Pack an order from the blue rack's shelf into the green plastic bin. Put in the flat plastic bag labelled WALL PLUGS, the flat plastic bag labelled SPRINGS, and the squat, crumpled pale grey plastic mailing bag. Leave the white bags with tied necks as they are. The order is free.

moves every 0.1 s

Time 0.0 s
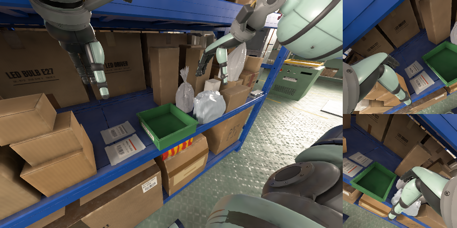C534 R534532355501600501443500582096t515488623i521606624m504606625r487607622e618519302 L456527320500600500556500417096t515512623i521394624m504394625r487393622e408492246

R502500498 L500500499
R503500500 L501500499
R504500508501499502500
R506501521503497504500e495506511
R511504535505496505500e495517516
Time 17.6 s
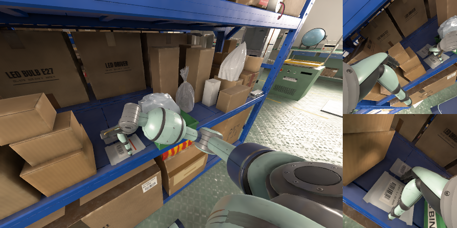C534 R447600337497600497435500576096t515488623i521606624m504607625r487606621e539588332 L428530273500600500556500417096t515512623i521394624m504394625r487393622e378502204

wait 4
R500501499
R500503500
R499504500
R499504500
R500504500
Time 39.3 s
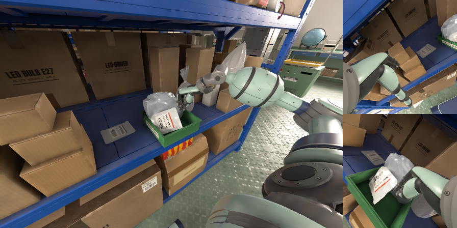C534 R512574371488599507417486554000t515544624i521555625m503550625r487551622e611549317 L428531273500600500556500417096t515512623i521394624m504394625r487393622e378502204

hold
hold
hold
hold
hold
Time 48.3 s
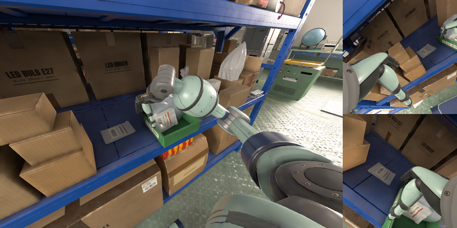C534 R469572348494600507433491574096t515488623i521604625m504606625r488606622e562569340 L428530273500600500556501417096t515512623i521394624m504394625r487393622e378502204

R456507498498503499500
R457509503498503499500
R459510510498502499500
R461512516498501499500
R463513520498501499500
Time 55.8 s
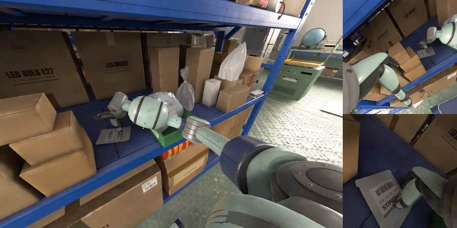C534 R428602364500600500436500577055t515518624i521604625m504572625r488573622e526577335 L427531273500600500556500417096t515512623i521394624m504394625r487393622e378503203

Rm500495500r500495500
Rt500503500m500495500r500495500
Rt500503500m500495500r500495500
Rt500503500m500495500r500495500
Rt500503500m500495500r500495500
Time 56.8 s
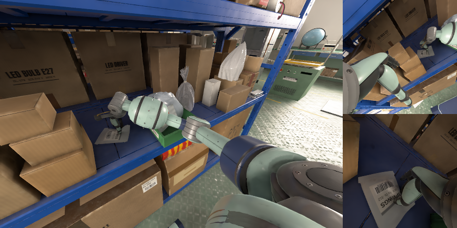C534 R428602364500600500436500577041t516525625i521604625m504558626r488558622e526577335 L427531273500600500556501417096t515512623i521394624m504394625r487393622e378503203

Rt499505500m500493499r500495500
Rt499505500m500493499r500495500
Rt500506499m500493499r500495500
Rt500506499m500493499r500494500
Rt500507499
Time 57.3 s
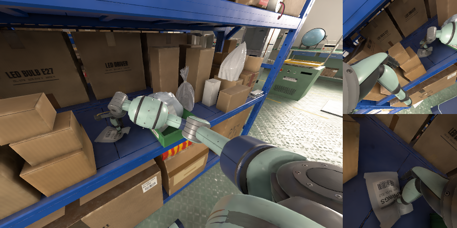C534 R428602364500600500436500577033t516530625i521604625m504551627r488549622e526576335 L427531273500600500556501417096t515512623i521394624m504394625r487393622e378503203

hold
Rt500503499i500499501r499514500
Rt500507498i500496501m501494497r500522500
R500497499t500509498i500496502m501493497
R500490498
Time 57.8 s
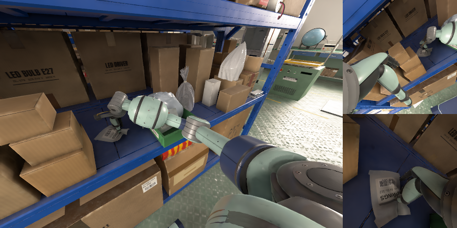C534 R428601364500600500436500577027t516533624i521600626m504550627r488568622e525576335 L427531273500600500556500417096t515512623i521394624m504394625r487393622e378503203

R501479498
R501470498t499505498
R502462496
R504456493500500501500
R510456487501500501500
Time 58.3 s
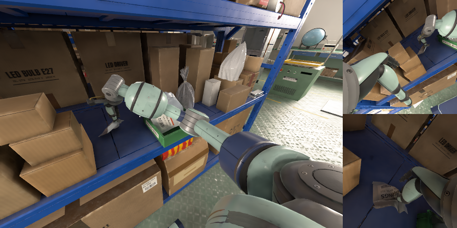C534 R430583362499600501436499577022t517536623i521598627m504549627r488569622e524569337 L427531273500600500556500417096t515512623i521394624m504394625r487393622e378503203

R518461480503501502500i500501500 L502499499
R525469474504502503500e513495505
R530480469504503503500e518501504
R533488466505503503500e521506503
R534492465505503503500e520506502
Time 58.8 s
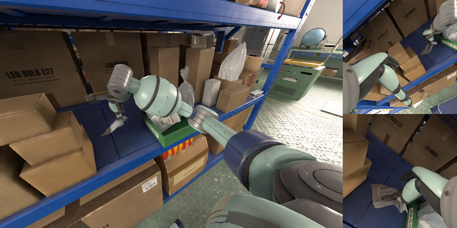C534 R443571350493599508439490579023t517536623i521598626m504549627r488569622e532567340 L428531273500600500556500417096t515512623i521394624m504394625r487393622e378503204

R533492466505503503500e521497504
R530492469504503503500e524485507
R526494473504503502500e521481507
R520495479503503502500e516483505
R513497486e508489502
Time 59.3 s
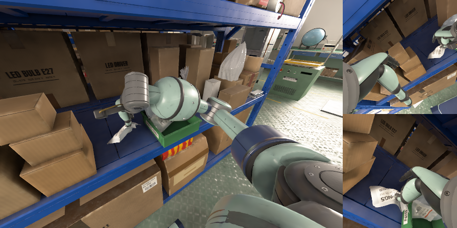C534 R458568335487598517445479581023t517536623i521598626m504549627r488569622e544560343 L427531273500600500556501417096t515512623i521394624m504394625r487393622e378503204

Re504496501
hold
hold
R501499498
hold
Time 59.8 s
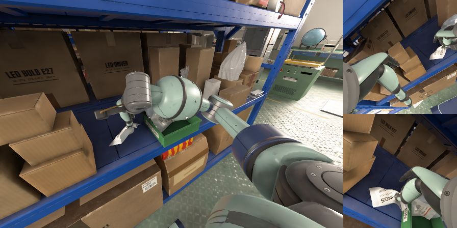C534 R459568334488598517445479581023t517536623i521598626m504549627r488569622e545558344 L428530273500600500556500417096t515512623i521394624m504394625r487393622e378502204

hold
hold
hold
hold
hold
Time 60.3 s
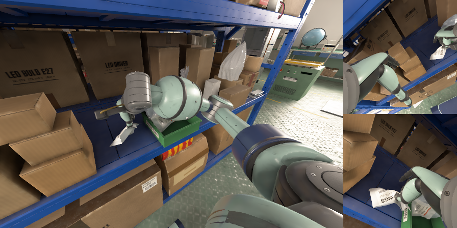C534 R459568334488598517445479581023t517536623i521598626m504549627r488569622e545558344 L428531273500600500556500417096t515512623i521394624m504394625r487393622e378502204

hold
hold
hold
hold
hold
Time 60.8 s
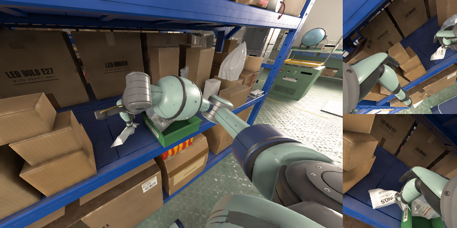C534 R459568334488598517445479581023t517536623i521598626m504549627r488569622e545558344 L428531273500600500556500417096t515512623i521394624m504394625r487393622e378502204

hold
hold
hold
hold
hold
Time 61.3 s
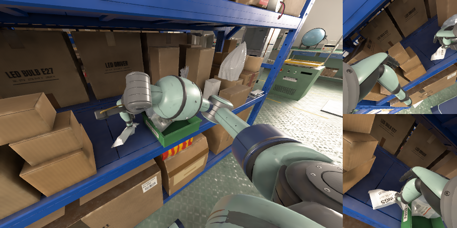C534 R459568334488598517445479581023t517536623i521598626m504549627r488569622e545558344 L428531273500600500556500417096t515512623i521394624m504394625r487393622e378502204

hold
hold
hold
hold
hold
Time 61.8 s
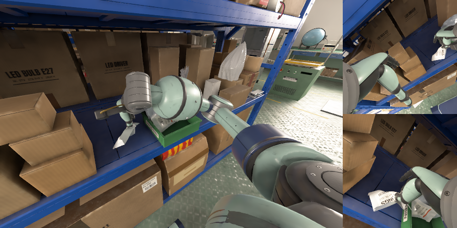C534 R459568334488598517445479581023t517536623i521598626m504549627r488569622e545558344 L428531273500600500556500417096t515512623i521394624m504394625r487393622e378502204

hold
hold
hold
hold
hold
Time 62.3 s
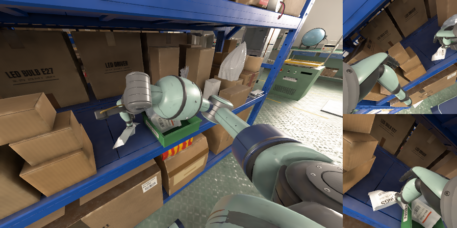C534 R459568334488598517445479581023t517536623i521598626m504549627r488569622e545558344 L428531273500600500556500417096t515512623i521394624m504394625r487393622e378502204

hold
hold
hold
hold
hold
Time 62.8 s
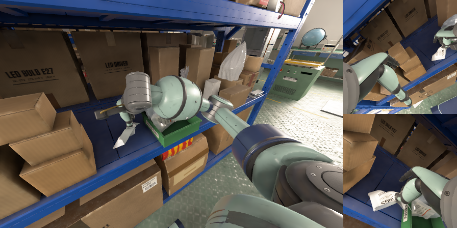C534 R459568334488598517445479581023t517536623i521598626m504549627r488569622e545558344 L428531273500600500556500417096t515512623i521394624m504394625r487393622e378502204

hold
hold
hold
hold
hold
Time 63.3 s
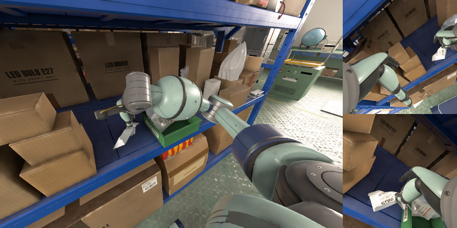C534 R459568334488598517445479581023t517536623i521598626m504549627r488569622e545558344 L428531273500600500556500417096t515512623i521394624m504394625r487393622e378502204

hold
hold
hold
hold
hold
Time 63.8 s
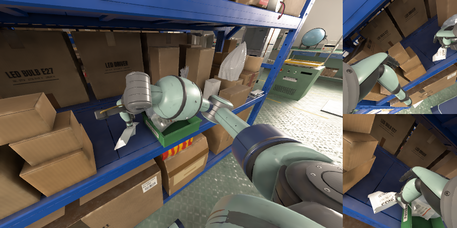C534 R459568334488598517445479581023t517536623i521598626m504549627r488569622e545558344 L428531273500600500556500417096t515512623i521394624m504394625r487393622e378502204

hold
hold
hold
hold
hold
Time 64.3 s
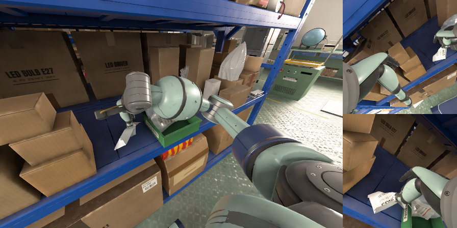C534 R459568334488598517445479581023t517536623i521598626m504549627r488569622e545558344 L428531273500600500556500417096t515512623i521394624m504394625r487393622e378502204

hold
hold
hold
hold
hold
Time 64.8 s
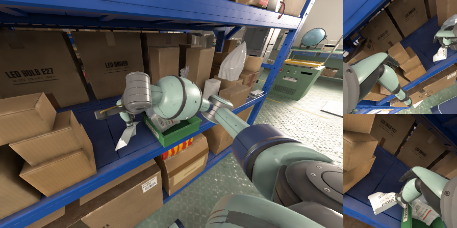C534 R459568334488598517445479581023t517536623i521598626m504549627r488569622e545558344 L428531273500600500556500417096t515512623i521394624m504394625r487393622e378502204

hold
hold
hold
hold
hold
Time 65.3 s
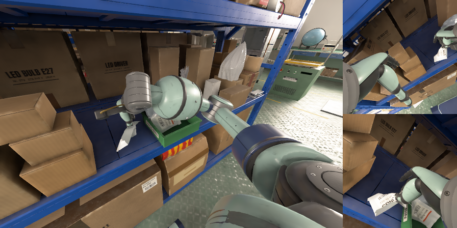C534 R459568334488598517445479581023t517536623i521598626m504549627r488569622e545558344 L428531273500600500556500417096t515512623i521394624m504394625r487393622e378502204

hold
hold
hold
hold
hold
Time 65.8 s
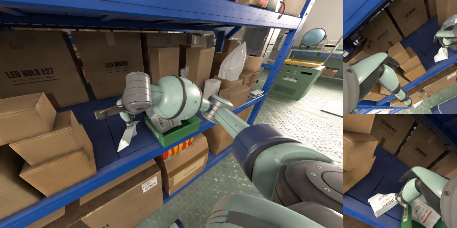C534 R459568334488598517445479581023t517536623i521598626m504549627r488569622e545558344 L428531273500600500556500417096t515512623i521394624m504394625r487393622e378502204

hold
hold
hold
hold
R508494501501501502500e509494500
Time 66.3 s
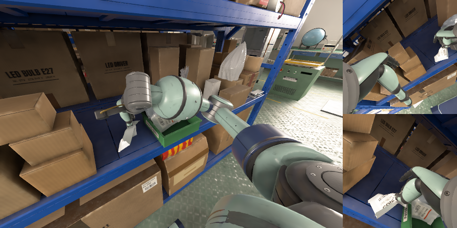C534 R459568334488598517445479581023t517536623i521598626m504549627r488569622e545558344 L428531273500600500556500417096t515512623i521394624m504394625r487393622e378502204

R516489503502502503500e522486502
R526484506502504505500e534478501
R533481508501505505500e540483499
R538482512500506504500e541491495
R539485516499508502500e539494493
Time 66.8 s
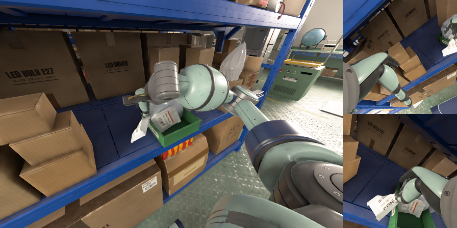C534 R475560340482596520455474585023t517536623i521598626m504549627r488569622e563549343 L427531273500600500556500417096t515512623i521394624m504394625r487393622e378503204

R540490520498510500500
R539494521497510499500
R539497522496510498500
R539497523496511497500
R539497524496512497500
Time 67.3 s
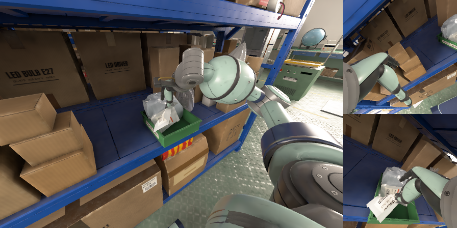C534 R496558353489598517472481594023t516536623i521598626m504549627r488569622e584547337 L428531273500600500556500417096t515512623i521394624m504394625r487393622e378503204

R538497524495512497500
R537499523495513497500
R536501523495516497500
R531505521495517497500
R525509518495517497500
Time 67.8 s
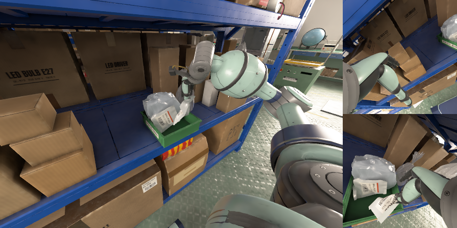C534 R514560365498600509498491600022t516536623i521598626m504549627r488569622e594546331 L427531273500600501556501417096t515512623i521394624m504394625r487393622e378503204

R519517514496517498500
R515524511497515498500
R509524506499510499500e494507503
R504519502500506499500e496504503
R502510499e494505504
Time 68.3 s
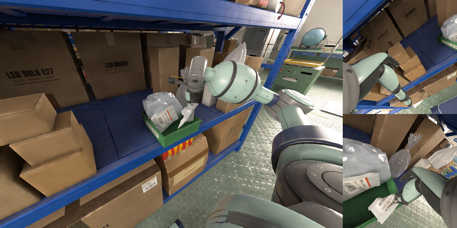C534 R520571370501600505518495598022t516536623i521598626m504549627r488569622e595548330 L428531273500600500556501417096t515512623i521394624m504394625r487393622e378503204

hold
R500499499
hold
hold
hold
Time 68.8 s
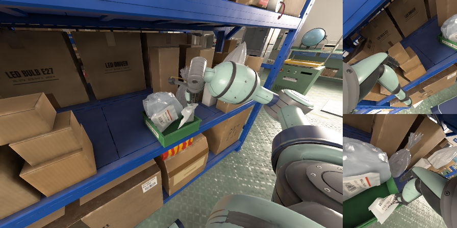C534 R520571370502600505518495598022t516536623i521598626m504548627r488569622e595548330 L428531273500600500556501417096t515512623i521394624m504394625r487393622e378502204

hold
hold
hold
hold
hold
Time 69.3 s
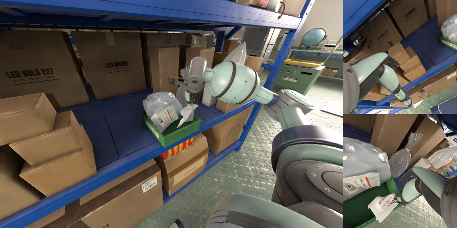C534 R520571370502600505518495598022t517536623i521598626m504548626r488569622e595548330 L428531273500600500556500417096t515512623i521394624m504394625r487393622e378503204

hold
hold
hold
hold
hold
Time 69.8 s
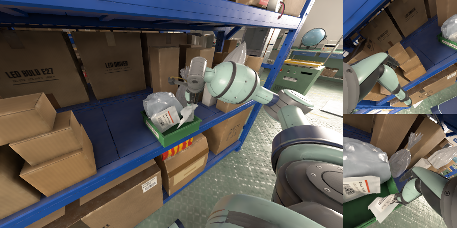C534 R520571370502600505518495598022t517536623i521598626m504548626r488569622e595548330 L428531273500600500556500417096t515512623i521394624m504394625r487393622e378503204

hold
hold
hold
hold
hold
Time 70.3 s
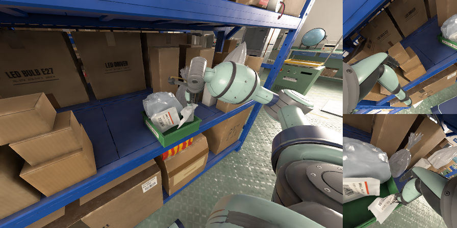C534 R520571370502600505518495598022t517536623i521598626m504548626r488569622e595548330 L428531273500600500556500417096t515512623i521394624m504394625r487393622e378503204

hold
hold
hold
hold
hold
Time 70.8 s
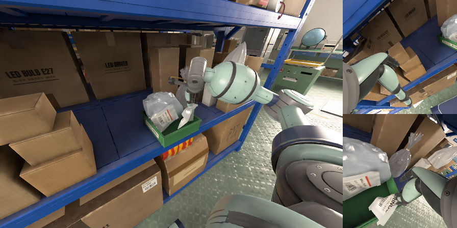C534 R520571370502600505518495598022t517536623i521598626m504548626r488569622e595548330 L428531273500600500556500417096t515512623i521394624m504394625r487393622e378503204

hold
hold
hold
hold
hold
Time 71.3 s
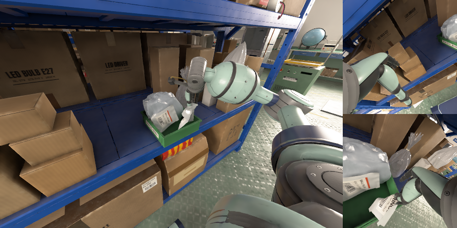C534 R520571370502600505518495598022t517536623i521598626m504548626r488569622e595548330 L428531273500600500556500417096t515512623i521394624m504394625r487393622e378503204

hold
hold
hold
hold
hold
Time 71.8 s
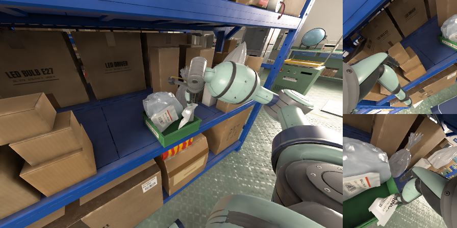C534 R520571370502600505518495598022t517536623i521598626m504548626r488569622e595548330 L428531273500600500556500417096t515512623i521394624m504394625r487393622e378503204

hold
hold
R499501498501500504500
R496504497502500509500
R495506496503499513500
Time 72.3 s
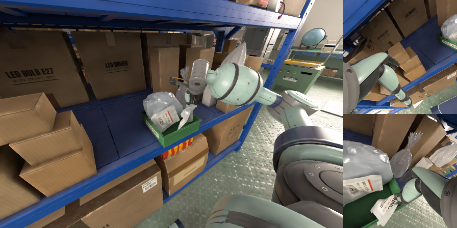C534 R518572370495600506518495598022t517536623i521598626m504548626r488569622e597548329 L428531273500600500556500417096t515512623i521394624m504394625r487393622e378503204

R494508496504498515500
R493508496505498516500
R492509496504498517500
R492513497504498517500
R494517499503498516500
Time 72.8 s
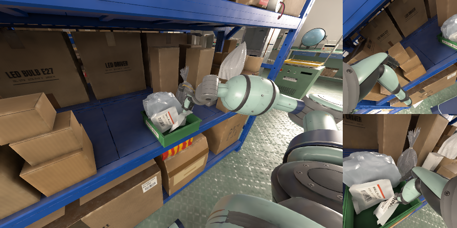C534 R512578368463592512516493599022t517536623i521598626m504547626r488569622e608547320 L428531273500600500556500417096t515512623i521394624m504394625r487393622e378503204

R499524502501498513500
R504530505498498509500
R505527506498499505500
R505520505498499503500
R503510502
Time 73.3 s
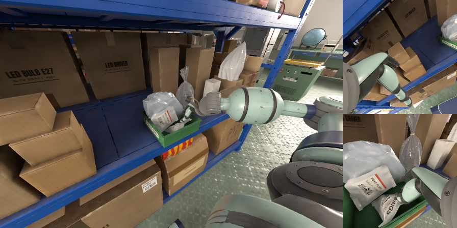C534 R512591370452587508513499599022t517536623i521598626m504547626r488569622e614545314 L427531273500600500556500417096t515512623i521394624m504394625r487393622e378503204

hold
hold
hold
hold
hold
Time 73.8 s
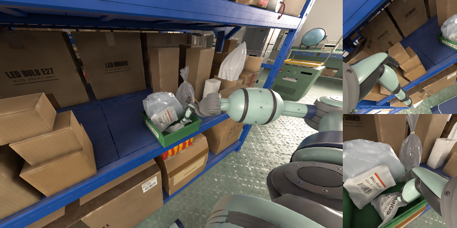C534 R513591370452587508513499599021t518537623i521598626m504547626r488569622e614545314 L427531273500600500556500417096t515512623i521394624m504394625r487393622e378503204

hold
hold
hold
hold
hold
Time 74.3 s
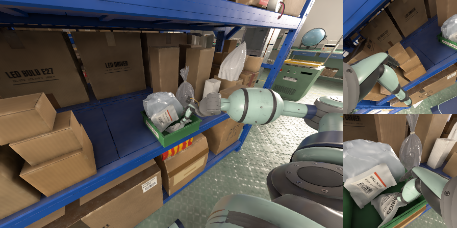C534 R513591370452587508513499599021t518537623i521598626m504547626r488569622e614545314 L428531273500600500556500417096t515512623i521394624m504394625r487393622e378503204

hold
hold
hold
hold
hold
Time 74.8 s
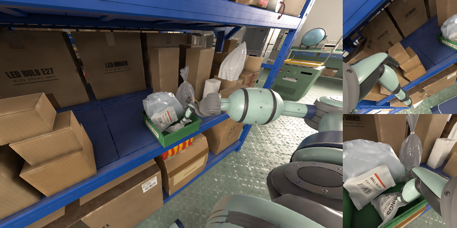C534 R513591370452587508513499599021t518537623i521598626m504547626r488569622e614545314 L428531273500600500556500417096t515512623i521394624m504394625r487393622e378503204

hold
hold
hold
hold
hold
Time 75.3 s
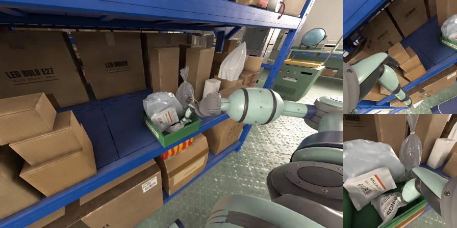C534 R513591370452587508513499599021t518537623i521598626m504547626r488569622e614545314 L428531273500600500556500417096t515512623i521394624m504394625r487393622e378503204

hold
hold
hold
hold
hold
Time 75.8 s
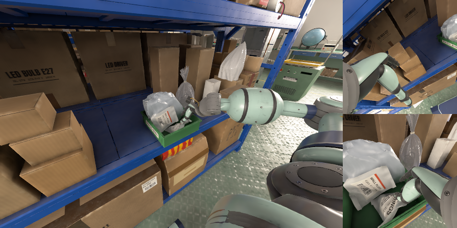C534 R513591370452587508513499599021t518537623i521598626m504547626r488569622e614545314 L428531273500600500556500417096t515512623i521394624m504394625r487393622e378503204

hold
hold
hold
hold
hold
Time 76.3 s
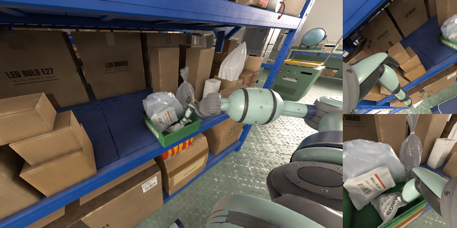C534 R513591370452587508513499599021t518537623i521598626m504547626r488569622e614545314 L428531273500600500556500417096t515512623i521394624m504394625r487393622e378503204

hold
hold
hold
hold
hold
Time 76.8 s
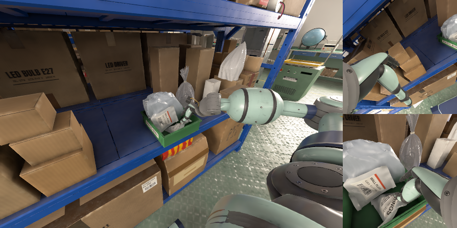C534 R513591370452587508513499599021t518537623i521598626m504547626r488569622e614545314 L428531273500600500556500417096t515512623i521394624m504394625r487393622e378503204

hold
Rt498499500i500498500m500501499r500501500
Rt497489502i500491501m499513501r500505500
Rt497480502i500484500m499525502r500509500
Rt498480501i501488499m500525500r500509500
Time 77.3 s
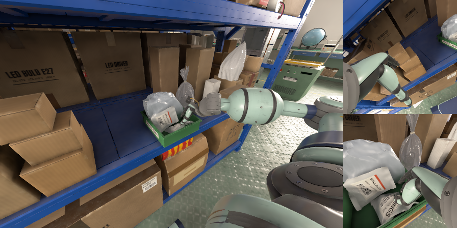C534 R513591370452587508513499599037t515523625i521585627m503566627r488576622e614545314 L428531273500600500556500417096t515512623i521394624m504394625r487393622e378503204

Ri500491498m501515498
Rm500509498
hold
Rm500503500
hold
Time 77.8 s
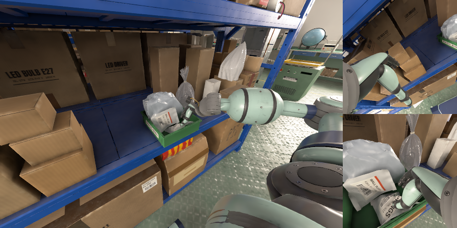C534 R513591370452587508513499599049t514515624i521579625m504579625r488580622e614545314 L428531273500600500556500417096t515512623i521394624m504394625r487393622e378503204

hold
R501495499
R502489498500500499500
R503480498500500498500
R503472498499500497500
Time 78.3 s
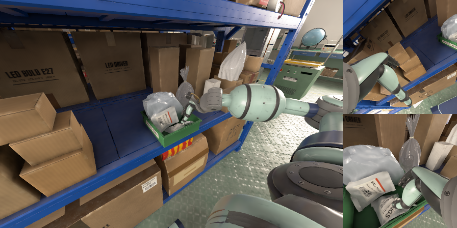C534 R513587370453588508513498599049t514515624i521579625m504579625r488580622e614545314 L427531273500600500556500417096t515512623i521394624m504394625r487393622e378503204

R504469498499500496500
R503472498500500496500
R503481499
R502492499
R501498499500500500500
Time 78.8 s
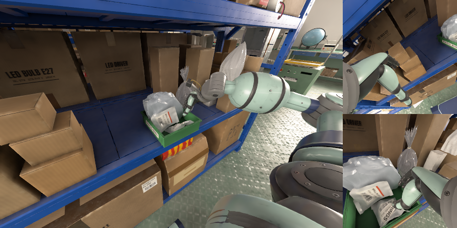C534 R515576370458590507514498599049t514515624i521579625m504579625r488580622e613544315 L428531273500600500556500417096t515512623i521394624m504394625r487393622e378503204

hold
hold
R501499499
hold
hold
